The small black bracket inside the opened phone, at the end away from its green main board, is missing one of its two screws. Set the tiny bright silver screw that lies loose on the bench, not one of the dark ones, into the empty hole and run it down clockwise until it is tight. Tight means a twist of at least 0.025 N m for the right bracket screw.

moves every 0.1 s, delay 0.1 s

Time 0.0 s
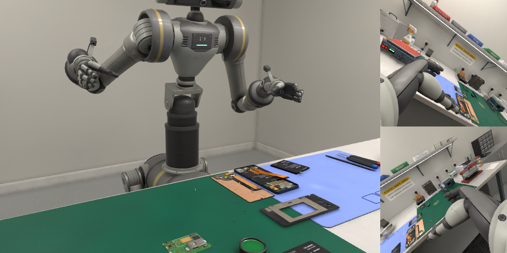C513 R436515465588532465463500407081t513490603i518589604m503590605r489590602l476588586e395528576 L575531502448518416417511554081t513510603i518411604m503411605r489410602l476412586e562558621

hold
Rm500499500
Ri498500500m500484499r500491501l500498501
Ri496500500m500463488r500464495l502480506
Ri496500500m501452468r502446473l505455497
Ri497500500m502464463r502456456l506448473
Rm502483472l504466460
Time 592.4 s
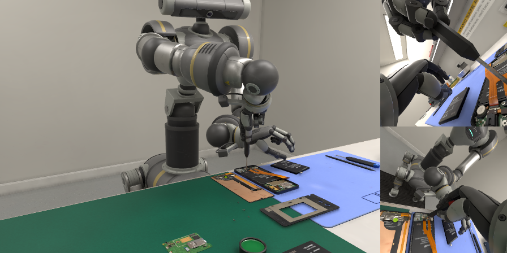C513 R533552435508599514503486599000t513534604i522547606m505546605r492536547l481535543e476500456 L561563441576557469453582534019t513476604i520445605m506445605r492466556l482468550e549561536

R502503500500483500500
R501503500500491501500
R499503499500502501500
R499503500500510500500
R499503500500509500500
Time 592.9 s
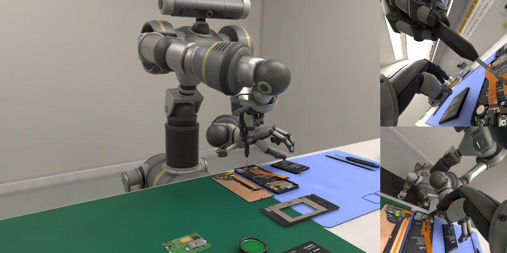C513 R533552435505599515484486598000t513533604i522547606m505546605r492536547l481535543e483499458 L561563441576557469454582534019t513476604i520445605m506445605r492466556l482468550e549561536

hold
hold
R500503500
hold
hold
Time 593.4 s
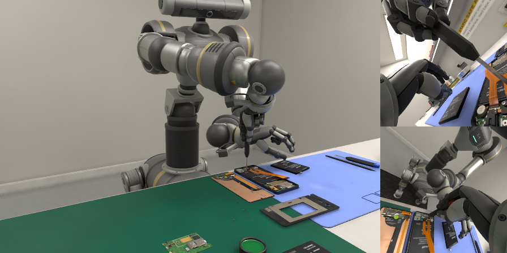C513 R533552435507599514494486599000t513534604i522547606m505546605r492536547l481535543e480499457 L561563441576557469453582534019t513476604i520445605m506445605r492466556l482468550e549561536

R500503500500499500500
hold
R499503500500503500500
R499503500500507500500
R499503500500508500500
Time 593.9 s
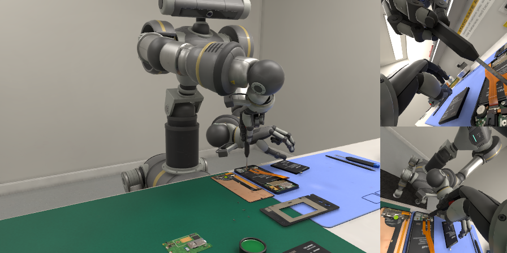C513 R533552435507599514495486599000t513534604i522547606m505546605r492536547l481535543e479499457 L561563441576557469453582534019t513476604i520445605m506445605r492466556l482468550e549561536

R500503500500505500500
R500503500500494500500
R501503500500483500500e521498504
R502503500500483500500
R501503500500490500500
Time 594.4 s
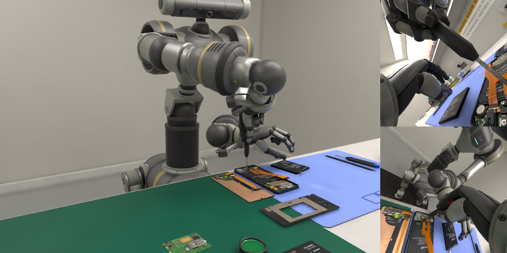C513 R533552435506599515487486598000t513533604i522547606m505545605r492536547l481535543e481499457 L561564441576557469453582534019t513476604i520445605m506445605r492466556l482468550e549561536

R499503500500501500500
R499503500500510500500
R499503500500509500500
hold
hold
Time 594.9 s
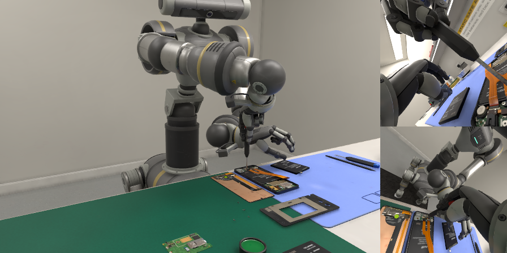C513 R533552435507599514492487599000t513533604i522547606m505546605r492536547l481535543e480499457 L561563441576557469454582534019t513476604i520445605m506445605r492466556l482468550e549561536

R500502500
hold
R499502499501500499500
R498502497503500499500
R498503496504500498500
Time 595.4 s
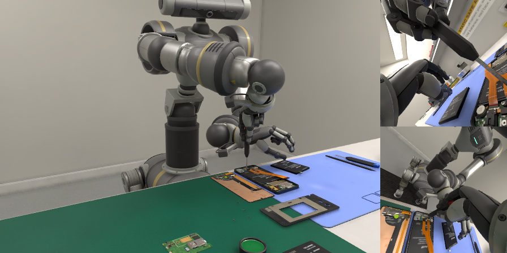C513 R533552435507599514492486599000t513533604i522547606m505546605r492536547l481535543e480499457 L561563441576557469454582534019t513476604i520445605m506445605r492466556l482468550e549561536

R499503497504500498500
R499503497504500498500
R499503497504500498500
R498503497504500499500
R498503497504500499500
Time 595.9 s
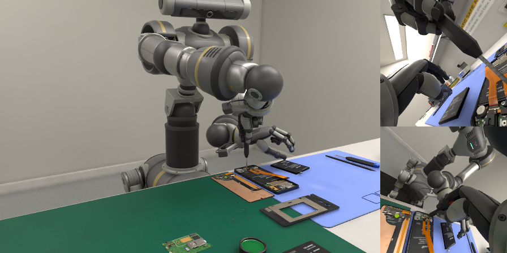C513 R532552433511597522491479597000t513533604i522547606m505546605r492536547l481535543e483502458 L561563441576557469453582534019t513476604i520445605m506445605r492466556l482468550e549561536

hold
R500502499
hold
hold
hold
R500504502503500500500e509495503
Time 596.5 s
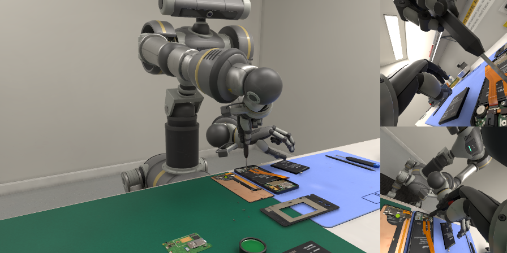C513 R532552432512596525491476597000t513533604i522547606m505546605r492536547l481535543e486503459 L561563441576557469453582534019t513476604i520445605m506445605r492466556l482468550e549561536

R500504500503500499500e516491505
R500503497501500499500e515493505
R500503497501500499500e510497503
Re505499501
R500502500
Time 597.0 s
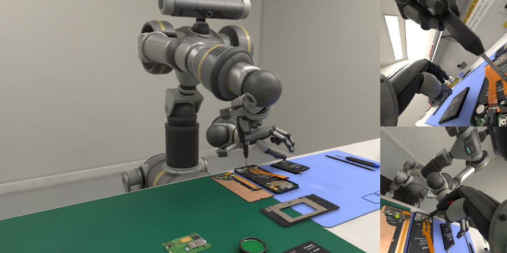C513 R532552432513595528491473596000t513534604i522547606m505546605r492536547l481535543e492500461 L561564441576557469453582534019t513476604i520445605m506445605r492466556l482468550e549561536

hold
R500502500
hold
hold
hold
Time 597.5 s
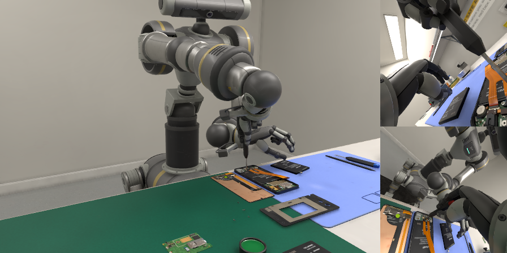C513 R532552432513595528491473596000t513533604i522547606m505546605r492536547l481535543e492499460 L561563441576557469454582534019t513476604i520445605m506445605r492466556l482468550e549561536

hold
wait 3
R501502502498501501500
R502502504496502502500
R501502504495502503500
R502502504495502503500
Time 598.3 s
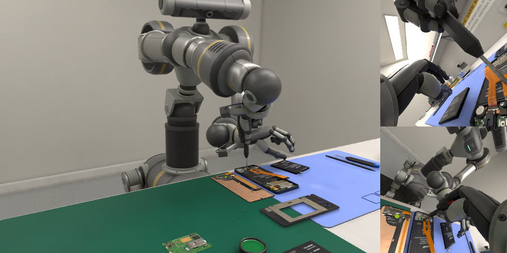C513 R532552432512596524493476597000t513533604i522547606m505546605r492536547l481535543e489496459 L561563441576557469454582534019t513476604i520445605m506445605r492466556l482468550e549561536

R502502504496502502500e489492497
R502502504496502502500e489494497
R502502504495502503500e490494497
R502502504495502503500e491494498
R502502504496502503500e492495498
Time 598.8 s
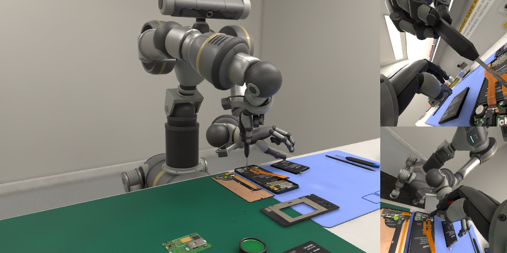C513 R533552434508598516497484599000t513533604i522547606m505546605r492536547l481535543e484490458 L561564441576557469453582534019t513476604i520445605m506445605r492466556l482468550e549561536

R501503503496503503500e493496498
R501503502497505502500
R500502500499507500500
R500503500500507500500e490504498
R500503500
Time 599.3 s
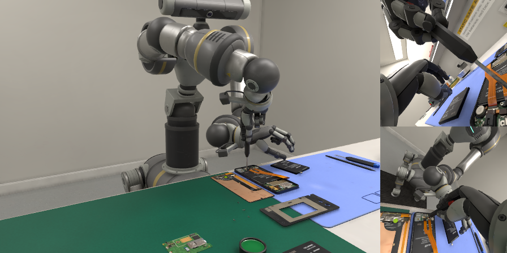C513 R533552435506599511506489599000t513534604i522547606m505546605r492536547l481535543e479487457 L561563441576557469454582534019t513476604i520445605m506445605r492466556l482468550e549561536

R500502499500494500500e503511500
R501503499500485500500
R501503500500486500500
R500503501500492500500
R499503500500501500500
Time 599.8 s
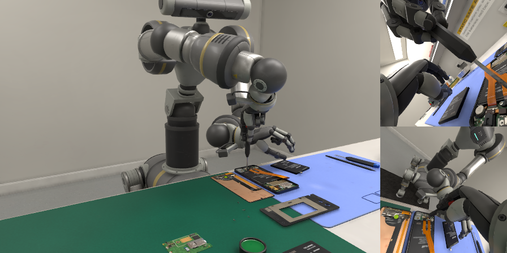C513 R534552435505599511492489599000t514533604i522547606m505545605r492536547l481535543e482491457 L561564441576557469453582534019t513476604i520445605m506445605r492466556l482468550e549561536

R499503499500508500500
R499503500500508500500
hold
hold
R500503499
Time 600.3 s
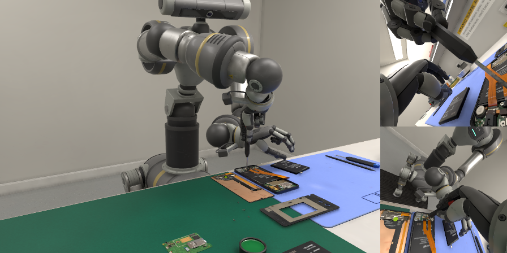C513 R534552435506599511500489599000t513533604i522547606m505546605r492536547l481535543e479491457 L561563441576557469453582534019t513476604i520445605m506445605r492466556l482468550e549561536

hold
hold
R499503500500499500500
hold
R499503499500502500500
R499503499500507500500e489506498
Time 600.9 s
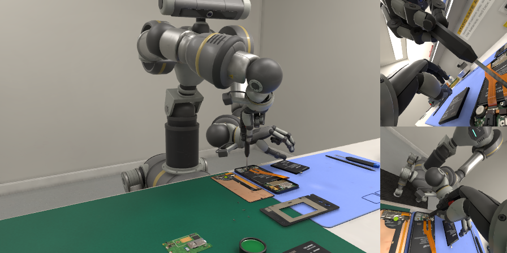C513 R533552435506599511499489599000t513533604i522547606m505546605r492536547l481535543e479491457 L561563441576557469454582534019t513476604i520445605m506445605r492466556l482468550e549561536

R499503500500508500500
R499503500500505500500
R500503500500493500500
R501503500500482500500
R502503500500483500500
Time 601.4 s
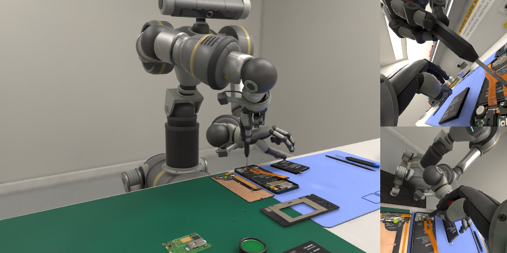C513 R533552435507599511503489599000t513533604i522547606m505546605r492536547l481535543e477492456 L561563441576557469454582534019t513476604i520445605m506445605r492466556l482468550e549561536

R500503500500491500500
R499503499500502500500
R499503500500510500500
R499503500500509500500
hold
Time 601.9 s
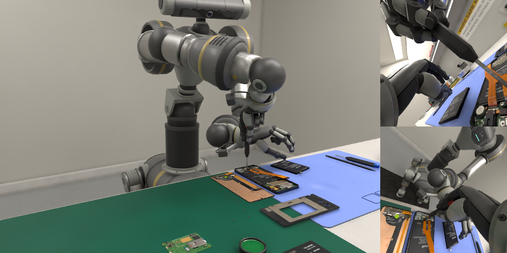C513 R534552435506599511495489599000t513533604i522547606m505546605r492536547l481535543e479493457 L561563441576557469453582534019t513476604i520445605m506445605r492466556l482468550e549561536

hold
R501503500500502501500
R501503499500504501500
R500503499500506501500
R500503500500508501500
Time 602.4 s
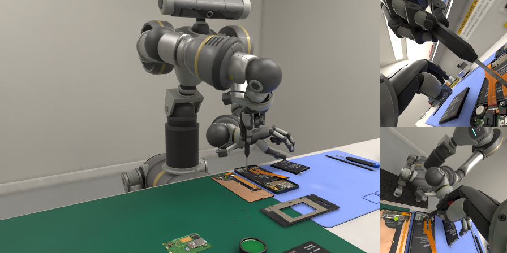C513 R534552435506599511501489599000t513533604i522547606m505546605r492536547l481535543e478493456 L561563441576557469454582534019t513476604i520445605m506445605r492466556l482468550e549561536

R499503500500509500500
hold
R500503499500493500500
R501503500500482500500
R501503500500483500500
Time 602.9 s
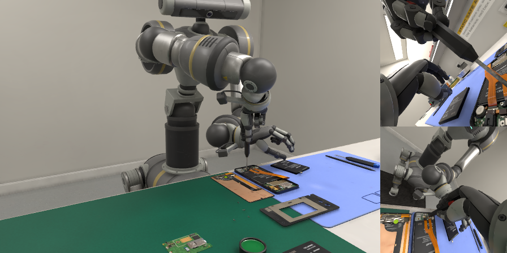C513 R533552435506599510506489599000t513534604i522547606m505546605r492536547l481535543e476494456 L561563441576557469454582534019t513476604i520445605m506445605r492466556l482468550e549561536

R500502500500491501500
R499503500500502501500
R500503500500510500500e490497498
R499502499500509500500
hold
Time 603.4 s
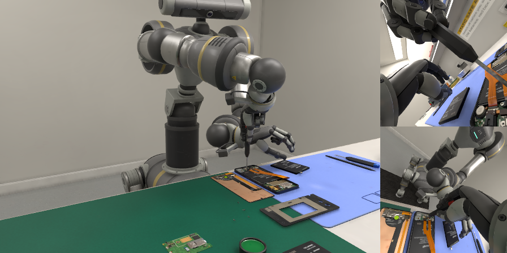C513 R534552435505599511498489599000t513533604i522547606m505546605r492536547l481535543e479494457 L561563441576557469454582534019t513476604i520445605m506445605r492466556l482468550e549561536

hold
R500503500
hold
hold
R500503500500499499500
